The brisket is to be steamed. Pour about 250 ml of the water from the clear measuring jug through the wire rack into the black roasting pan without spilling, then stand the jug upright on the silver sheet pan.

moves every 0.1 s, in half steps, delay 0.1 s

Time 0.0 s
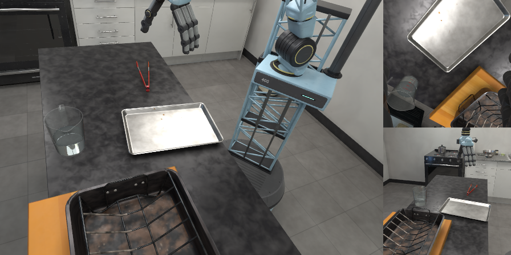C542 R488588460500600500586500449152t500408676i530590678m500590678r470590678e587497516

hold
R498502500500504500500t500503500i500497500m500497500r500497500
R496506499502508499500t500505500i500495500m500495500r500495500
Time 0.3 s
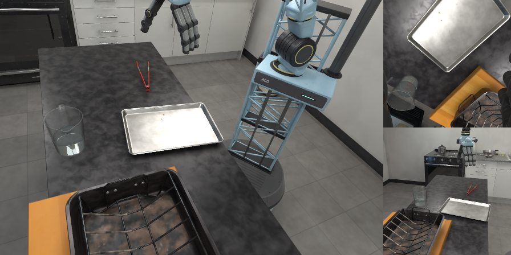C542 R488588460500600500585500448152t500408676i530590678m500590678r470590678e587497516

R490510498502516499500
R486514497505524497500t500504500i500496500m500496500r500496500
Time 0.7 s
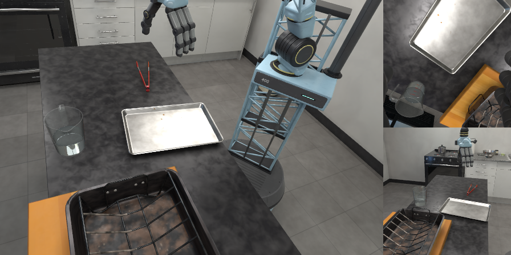C542 R486590460502600503578500437147t500414676i530584679m500584679r470584679e584499515

R476524497506536493500t500503499
R476522497508534494500t500502501
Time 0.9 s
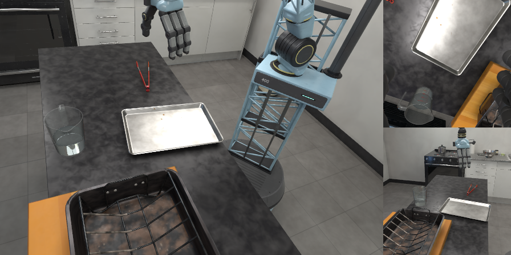C542 R483593459506600505566499425142t500416676i530581679m500581679r470581679e578502511

R476522499508534492500t500509503i500496501m500496501r500496501
R473524500507534489500t500501500i500500499m500500499r500500499
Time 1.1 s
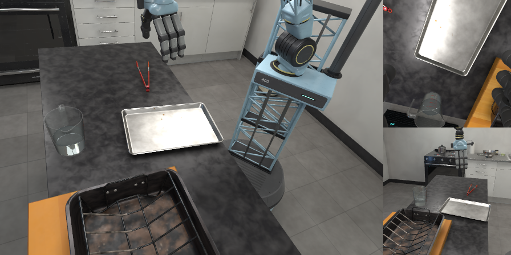C542 R481595459509599507559500419141t500417677i530580679m500580679r470580679e576503510

R471524500505534489500t500505501i500498501m500498501r500498501
R471522500505534489500t500497498i500502499m500502499r500502499
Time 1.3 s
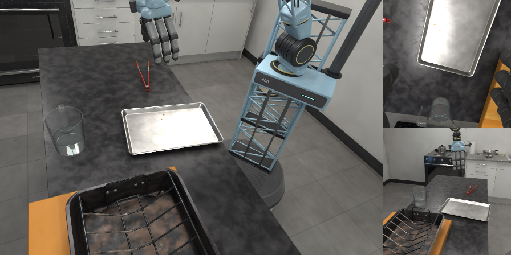C542 R478597459514599507548500412136t500420678i530579679m500579679r470579679e571506507

R472522498505534487500
R469524499505534487500
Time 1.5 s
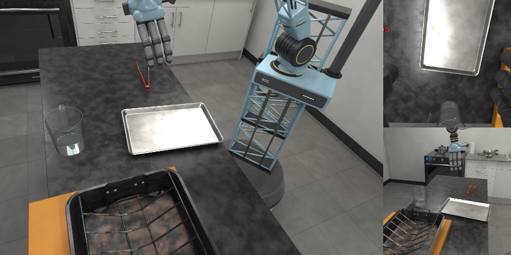C542 R474600459521598507533500406138t500419677i530580678m500580678r470580678e563512504

R467526501503532486500
R467524503503532486500
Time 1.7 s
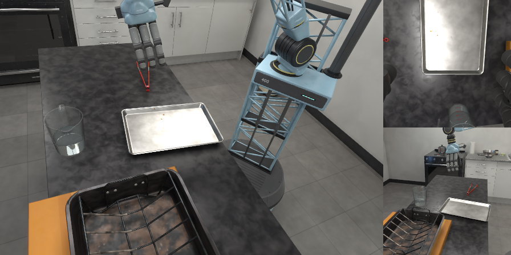C542 R471603459526596505521500402140t500418676i530581678m500580678r470580678e557517502

R467524503502532484500
R465526502500534484500
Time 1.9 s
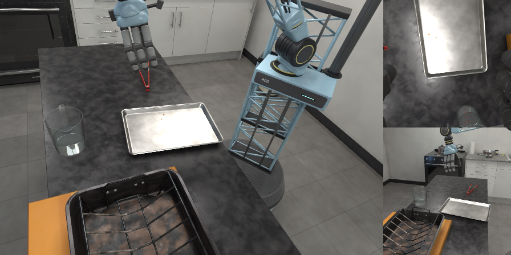C542 R468605459531595504512500401140t500417676i530581678m500581678r470581678e554520502

R464526504500532484500
R465524502500532484500
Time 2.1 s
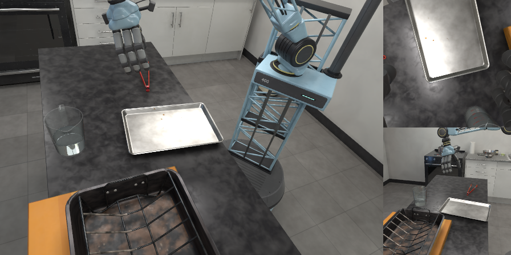C542 R464608459538592499496500400140t500417676i530581678m500581678r470581678e545528501

R465526502498532483500
R462526504496532481500
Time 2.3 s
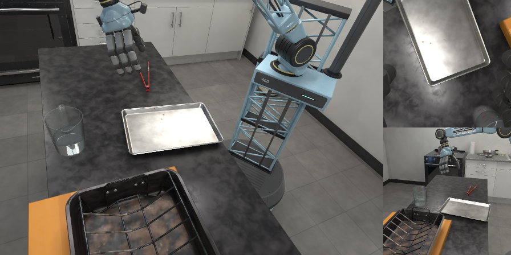C542 R460611459543590493484500401140t500417676i530581678m500581678r470581678e539534502

R462526504494532480500
R462526504494532482500
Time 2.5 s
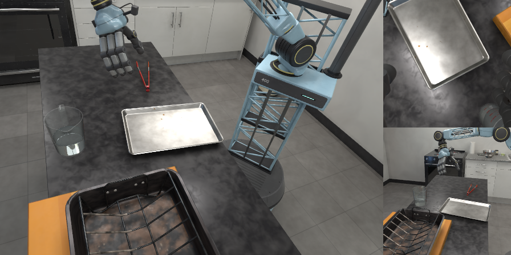C542 R456613459549586487472500404140t500417676i530581678m500581678r470581678e532542503

R462526504492530482500
R462526504490530481500
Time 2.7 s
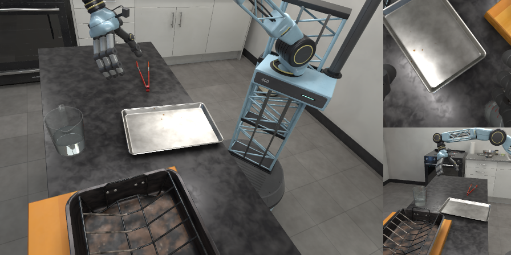C542 R452616459552583479462500408140t500417676i530581678m500581678r470581678e527549505

R461530501490532483500
R461528501490532483500
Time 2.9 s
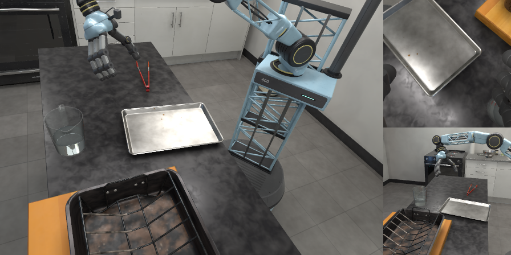C542 R447619459554578470451500413140t500417676i530581678m500581678r470581678e522556508

R463526502488530483500
R461528501486530482500
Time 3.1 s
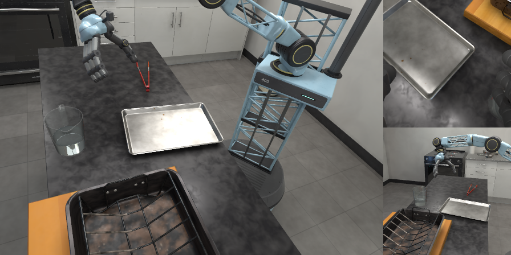C542 R443622459555574461442500419140t500417676i530581678m500581678r470581678e518563511

R461528501485530484500
R461528501483530484500
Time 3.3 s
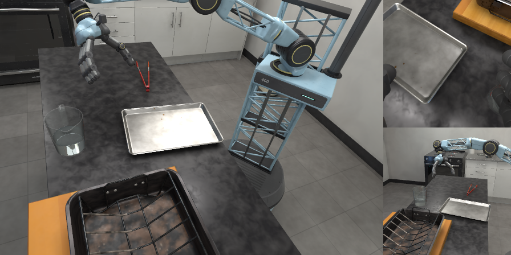C542 R439624459555568451433500426140t500417676i530581678m500581678r470581678e515569515

R459530501483530486500
R457532498483532486500
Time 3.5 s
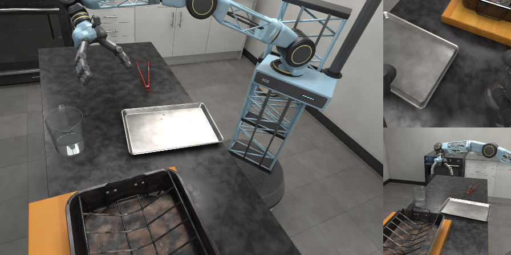C542 R435628459552562441425500433140t500417676i530581678m500581678r470581678e512575518

R460528497480530487500
R458528494480530487500
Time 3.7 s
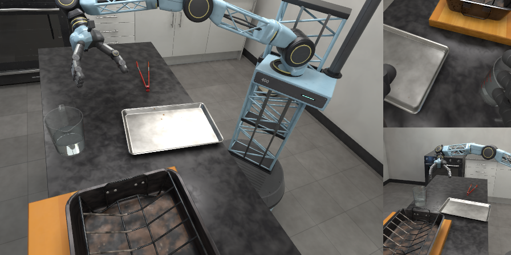C542 R430631458548555432418500442140t500417676i530581678m500581678r470581678e511579522

R456530494480530489500
R457532492478530491500
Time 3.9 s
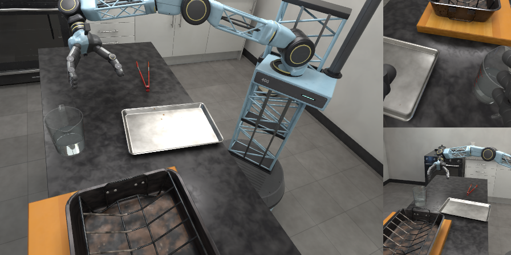C542 R425634457543548423413500451140t500417676i530581678m500581678r470581678e509583525

R457532490478530491500
R456536488478530491500
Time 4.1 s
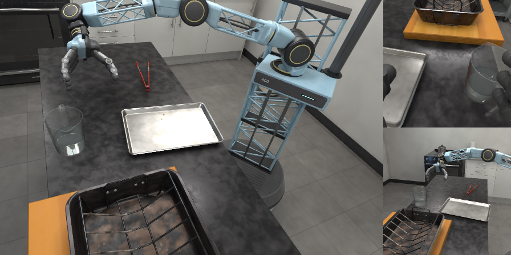C542 R422636457538541417409500458140t500417676i530581678m500581678r470581678e509585527

R455536483477530493500
R454538479477530495500
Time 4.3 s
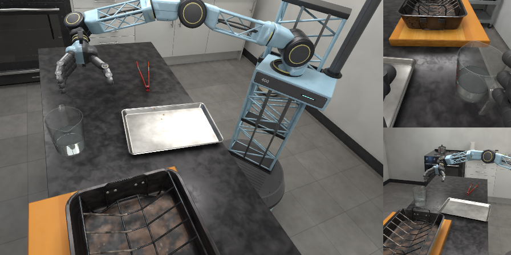C542 R417640455530533411405501468140t500417676i530581678m500581678r470581678e508588530

R454536475478526497500
R460538470480522497500
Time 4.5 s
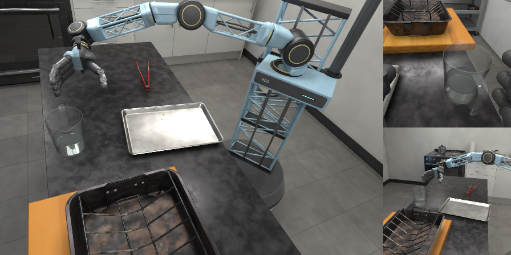C542 R410644452519523405402500480140t500417676i530581678m500581678r470581678e507595533

R467530472484518498500
R477522476488512499500
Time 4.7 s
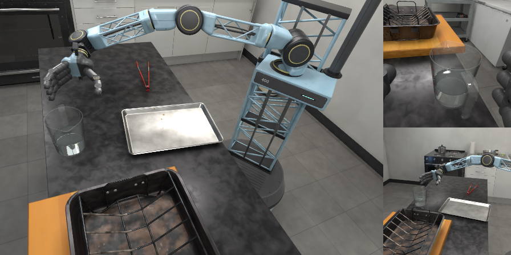C542 R406648449513517402401500486140t500417676i530581678m500581678r470581678e506600533

R487512485
R496506493498502501500
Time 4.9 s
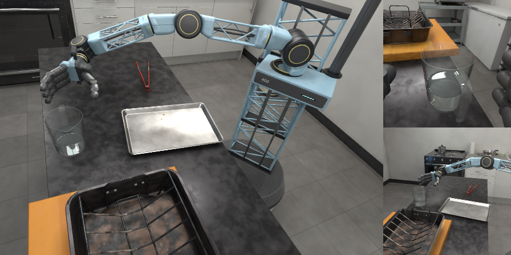C542 R405649448512515402401500488140t500417676i530581678m500581678r470581678e506602532

hold
hold
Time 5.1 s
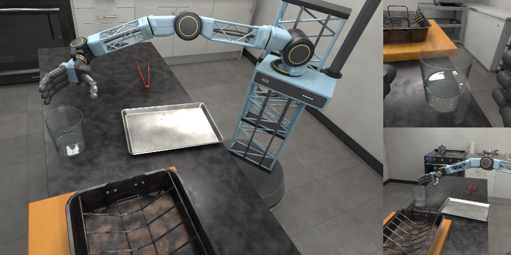C542 R405649447511514402401500489140t500417676i530581678m500581678r470581678e506603532

hold
R500500498
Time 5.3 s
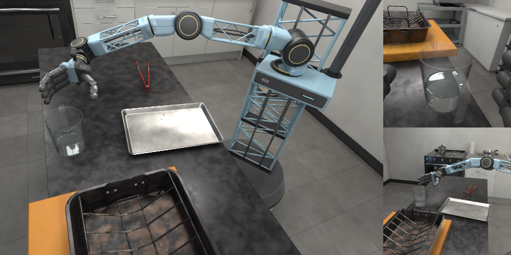C542 R404649447511514402401500489140t500417676i530581678m500581678r470581678e506603532

R500502498t500501500i500499500m500499500r500499500
R502512492i500498500m500498500r500498500
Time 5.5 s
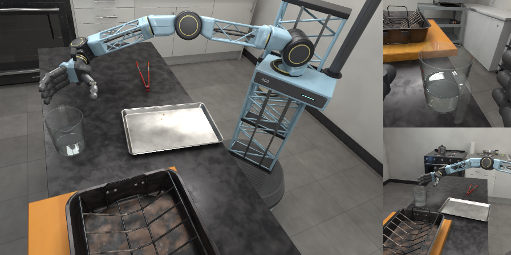C542 R404649447511514402401500489140t500418676i530580678m500580678r470580678e506603532

R501526486t500502500i500498500m500498500r500498500
R503544476t500503500
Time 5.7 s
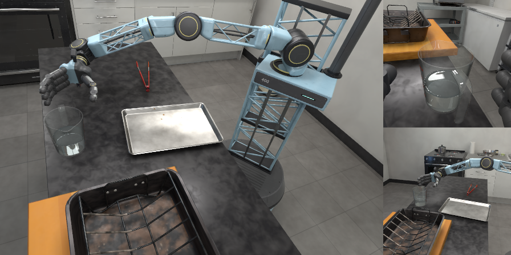C542 R405652446511514402401500489137t500418676i530579678m500579678r470579678e506605531

R503556468t500508502i500497501m500497501r500497501
R505562460t500502500i500498500m500498500r500498500
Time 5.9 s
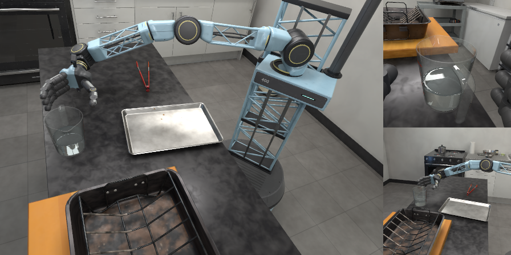C542 R405656443511514402401500489135t500420676i530578678m500578678r470578678e505607530

R506558456t500503501i500497501m500497501r500497501
R507550450t500509502i500494501m500494501r500494501
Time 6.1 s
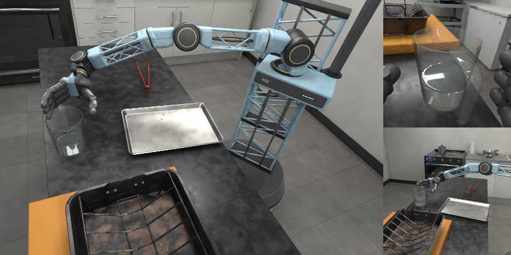C542 R405663439511514402401500489131t500423677i530577678m500577678r470577678e505614527

R505540450t500500499i500498500m500498500r500498500
R504528454t500499500i500500499m500500499r500500499
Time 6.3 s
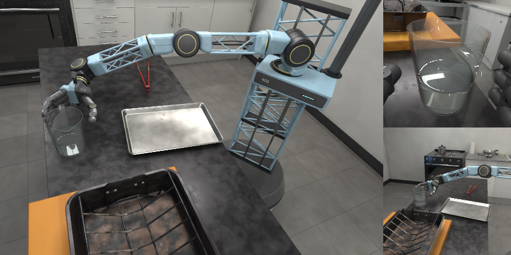C542 R406668434511514402401500489125t500426678i530574679m500574679r470574679e506619523

R505516462t500504500i500498500m500498500r500498500
R502508472t500499499i500499500m500499500r500499500
